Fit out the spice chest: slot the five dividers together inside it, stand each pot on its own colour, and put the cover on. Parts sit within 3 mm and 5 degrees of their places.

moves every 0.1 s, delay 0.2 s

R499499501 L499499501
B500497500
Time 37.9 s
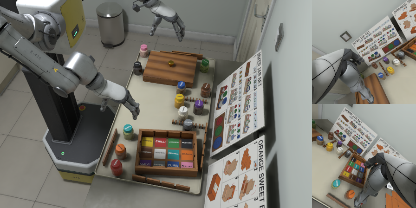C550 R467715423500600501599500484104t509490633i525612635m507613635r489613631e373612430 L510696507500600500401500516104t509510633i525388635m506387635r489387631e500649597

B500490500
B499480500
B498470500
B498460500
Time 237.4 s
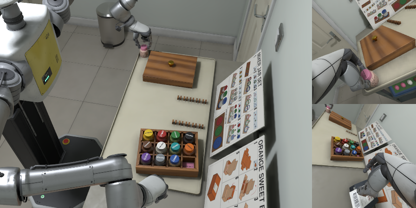C550 R496730346499600500570500572032t513517634i516584635m507547580r489544572e395663326 L484761572506600500401506510020t514475634i516425635m507453580r489457571e411655625

L504463478500502500500t501484496m500500497r500500497
L510471457499504500500t501483496i502516495m500500497r500500497
L516481443500506500500t501484496m500500497r500500497
L518488439500506500500t501484497m500500497r500500497e564499482
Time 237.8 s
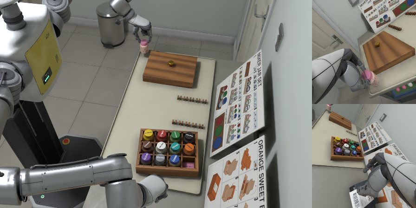C550 R496729346499600500570500572032t513517634i516584635m507547580r489544572e395663326 L485748566506600500401506512016t515473633i517428635m507453576r489457568e410654624

L517490437500505500500t501483496i502515496m500500497r500499497e569497475
L516489438500505500500t501483496m500500497r500499497e568496469
L514491437499506500500t501483496m500500497r500499497e565499464
L515492437499506499500t501483496m500500497e563499457
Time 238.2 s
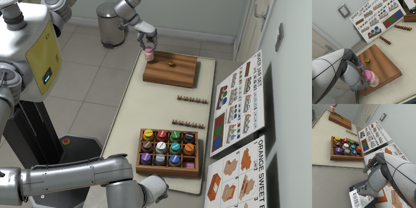C550 R497730346499600500570501572032t513517634i516584635m507547580r489544572e395663326 L493743540506600499402506520016t515473634i517428635m507453572r489456564e437653615

L516493437500506499500t501484496m500499498r500499498
L517493438500505500500t501484496m500499498
L516493438499505500500t501484496m500499499r500498499
L516493437499506499500t501484496
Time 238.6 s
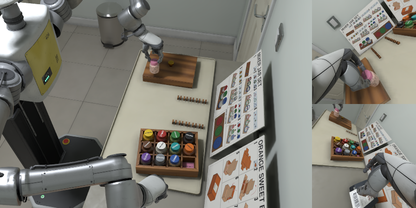C550 R496730346499600500570501572032t513517634i516584635m507547580r489544572e395663326 L500740514506600499404506528017t515473634i517428635m507452569r489455561e461653597

L516494438499506499500t501484496e537502444
L516494438499506499500t501484496e532501443
L516495438499506499500t501484496
L516495439499505499500t501484496
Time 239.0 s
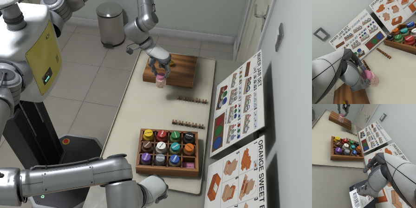C550 R496730346499600500570501572032t513517634i516584635m507547580r489544572e395663326 L508738487505600498407505535017t515473634i517428635m507452568r489453560e477653574

L517496439499505499500t501484496
L517496439499506499500t501484496
L517497439499506499500t501484496
L517497439499505499500t501484496
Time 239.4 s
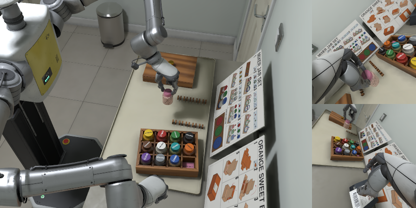C550 R496730346499600500570501572032t513517634i516584635m507547580r489544572e395663326 L515736460505600498410506542017t515473634i517428635m507452568r489453560e486656551

L518498439499505499500t501484496
L518499439499506499500t501484496
L518501439499506499500t501484496
L518502440499506499500t501484496
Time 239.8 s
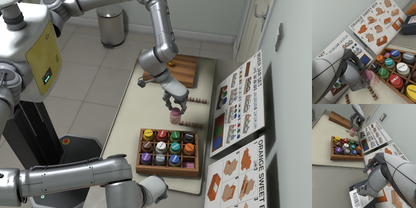C550 R496730346499600500570500572032t513517634i516584635m507547580r489544572e395663326 L522736433505600498413505549017t515473634i517428635m507452568r489453560e488661528

L518506441499505499500t501484496
L517510443498505498500t501484496
L513519458498504498500t501484496
L509526476t501484496
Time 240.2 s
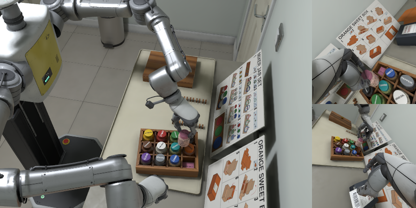C550 R496730346499600500570500572032t513517634i516584635m507547580r489544572e395662326 L529738407504600498418504556017t515473634i517428635m507452568r489453560e485671503

L505520492t501484496
L503509501t501484496
Lt501484496
Lt501484496
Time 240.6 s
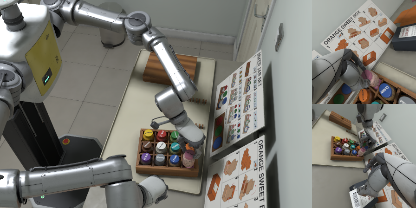C550 R496730346499600500570500572032t513517634i516584635m507547580r489544572e395662326 L532747397504600497419505559017t515473634i517428635m507452568r489453560e483678495

Lt502484496
Lt502484496
L499499502t502484496
Lt502484496
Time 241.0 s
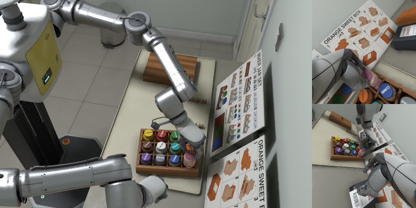C550 R496730346499600500570500572032t513517634i516584635m507547580r489544572e395662326 L533747397505600496419506559017t515473634i517428635m507452568r489453560e483678495

L498498503t502484496
L498498504t502484496
hold
hold
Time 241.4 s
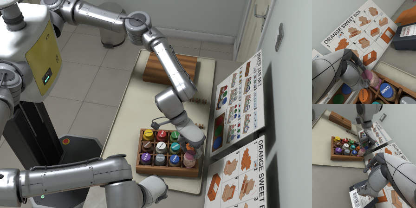C550 R496730346499600500570500572032t513517634i516584635m507547580r489544572e395662326 L533747398505600496419506559017t515473634i517428635m507452568r489453560e483678496

hold
L499497501501500501500
L500496501501500503500
L499496501
L499497502
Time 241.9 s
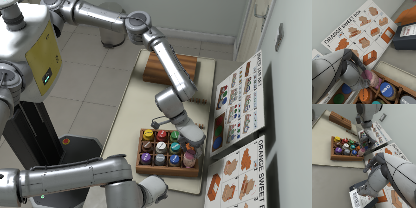C550 R496730346499600500570500572032t513517634i516584635m507547580r489544572e395662326 L533747398504600497419505559017t515473634i517428635m507452568r489453560e483678495

hold
L499498502501500500500
hold
hold
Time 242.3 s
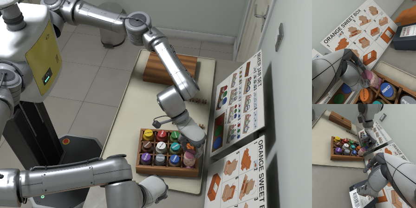C550 R496730346499600500570500572032t513517634i516584635m507547580r489544572e395662326 L533746398503600497419504559017t515473634i517428635m507452568r489453560e483678495

hold
hold
L499501502
L498505501499500500500
L498512501
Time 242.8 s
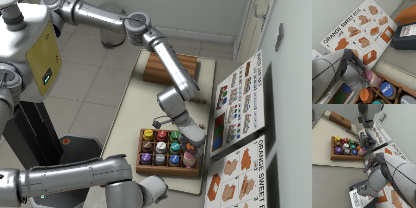C550 R496730346499600500570500572032t513517634i516584635m507547580r489544572e395662326 L533746398502600498419503559017t515473634i517428635m507452568r489453560e483678495

L498517502
L499519502
L499518501
L498514502
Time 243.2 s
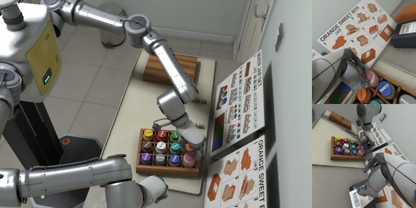C550 R496730346499600500570500572032t513517634i516584635m507547580r489544572e395662326 L533752398502600498419503559017t515473634i517428635m507452568r489453560e482682494

L498508502
L499502502
hold
hold
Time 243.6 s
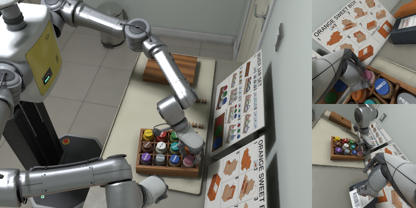C550 R496730346499600500570500572032t513517634i516584635m507547580r489544572e395662326 L533758398502600498419503559017t515473634i517428635m507452568r489453560e482685494

hold
hold
hold
L499498501
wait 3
L498499501t501492498i500508498
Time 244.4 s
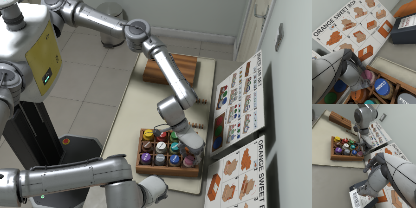C550 R496730346499600500570500572032t513517634i516584635m507547580r489544572e395662326 L533758398502600498419503559017t515473634i517428635m507452568r489453560e482685494

L498500501t500499500i500501500
Lt500501500i500499500
hold
L499498502t500501500i500499500
L499495502i500499500
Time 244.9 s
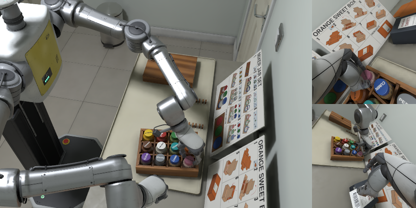C550 R496730346499600500570500572032t513517634i516584635m507547580r489544572e395662326 L533758397502600498419503559020t514475634i517426635m507452568r489453560e482686493

L499487502t499504500i500495500m500500501
L498478502t499507500i500492500m500501506r500502505
L498472502t499506500i500492500r500503507
L498472501m500500507r500503507
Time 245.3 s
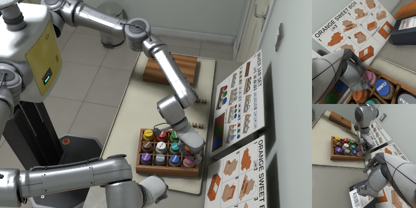C550 R496730346499600500570500572032t513517634i516584635m507547580r489544572e395662326 L533753398502600498419503559026t514479634i517421635m507452570r489454561e482683494

L499481501m500500506r500501506
Li499499500m500500505
Lm500500504r500500503
Lm500500502
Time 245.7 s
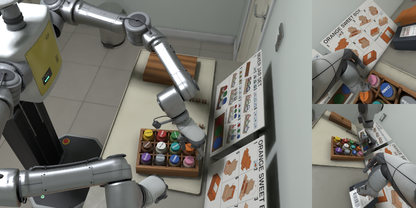C550 R496730346499600500570500572032t513517634i516584635m507547580r489544572e395662326 L533746398502600498419503559031t513482634i517417635m507453578r489456570e483678495

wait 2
Lt500501500i501499501m500500501
Lt499506501i502492502m499499512
Lt497516501i505482501m498491533
Lt496523500i506480500m499460550
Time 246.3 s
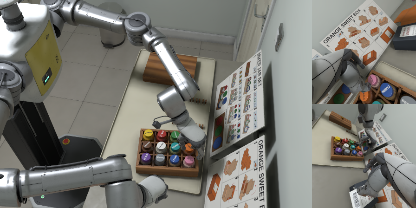C550 R496730346499600500570500572032t513517634i516584635m507547580r489544572e395662326 L533746398502600498419503559034t513484634i517413636m507453583r489457571e483678495

Lt497521498i507481498m500444541
Li505489498m502452520
Lm502470503
Lm501486499
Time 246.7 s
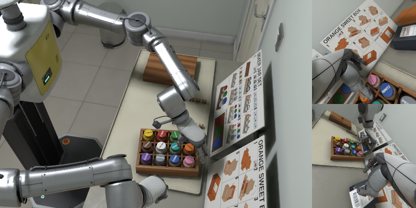C550 R496730346499600500570500572032t513517634i516584635m507547580r489544572e395662326 L533746398502600498419503559097t509508634i525389635m506401636r489457571e483678495

hold
L498498511t501495501i500501500m500507500
L496497528500499500500t501492501i500505500m500512501
L495496547500498500500t502489500i500507499m500513500
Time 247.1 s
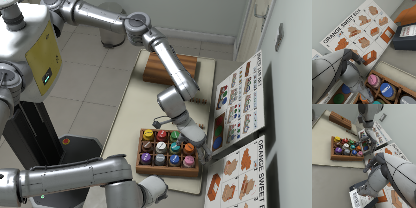C550 R496730345499600500570500572032t513517634i516584635m507547580r489544572e395662326 L533746399502600498419503559102t509509633i525391636m507390635r489457571e483678497

L494497560500497500500t502490500i501505499m500510500
L493498566500496500500t502491500m500510500
L492500567501496501500t501491500i500504499m500510500
L493500567501497501500t502490500i500507500m500511500
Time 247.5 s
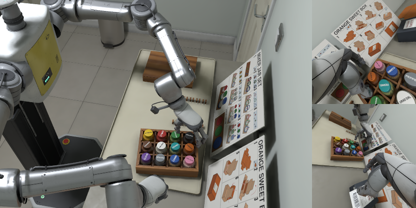C550 R496730346499600500570500572032t513517634i516584635m507547580r489544572e395662326 L531746421504600497417505555077t511496634i526399636m507405635r489457571e489670519

L493501567501497501500t502490500i500510500m500505500
L493502568501497501500t502490500i500511500m500505500
L493502568501496502500t500497500i500510500m500504500
L493502568501496502500t500498500i500504500
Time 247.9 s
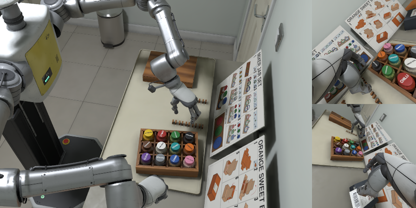C550 R496730346499600500570500572032t513517634i516584635m507547580r489544572e395663326 L528746448504600497414504551055t513483634i526410636m507415635r489457571e489666543

L493502567501497501500t500498500i500504500
L493503567501497501500t500498500i500502500m500501500
L493503567501496501500t500492499i500505499m500504499r500500498
L494503567501496501500t500501500i500501500m501500500r499500500e476494548
